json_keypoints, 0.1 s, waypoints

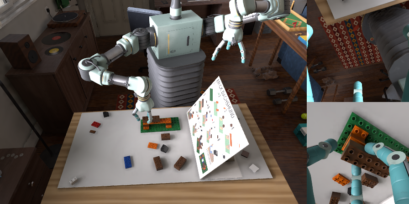R 390 -294 79, 0 2 -100, 21 98 2, 45, tips 0 -45 147, 21 9 150, -22 9 150. L 341 175 353, 0 0 -100, 0 -100 0, 142, tips 0 82 147, 71 -41 147, -71 -41 147. Base. Camera 1138 -413 906, -71 16 -68, 26 96 -5
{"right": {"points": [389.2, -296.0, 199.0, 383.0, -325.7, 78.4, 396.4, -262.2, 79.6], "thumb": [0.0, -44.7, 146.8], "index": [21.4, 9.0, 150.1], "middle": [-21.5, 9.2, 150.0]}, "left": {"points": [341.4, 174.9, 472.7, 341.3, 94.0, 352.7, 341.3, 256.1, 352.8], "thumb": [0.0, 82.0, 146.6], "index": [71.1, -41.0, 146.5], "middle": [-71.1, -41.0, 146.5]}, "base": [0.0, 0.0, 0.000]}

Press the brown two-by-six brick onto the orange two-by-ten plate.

{"right": {"points": [390.6, -295.5, 195.4, 385.7, -318.4, 75.0, 396.3, -268.6, 75.8], "thumb": [0.0, -45.0, 146.7], "index": [10.1, 7.6, 146.9], "middle": [-10.5, 8.0, 146.9]}, "left": {"points": [341.5, 174.6, 472.7, 341.5, 93.6, 352.7, 341.4, 255.7, 352.7]}, "base": [-0.1, -0.4, 0.000]}
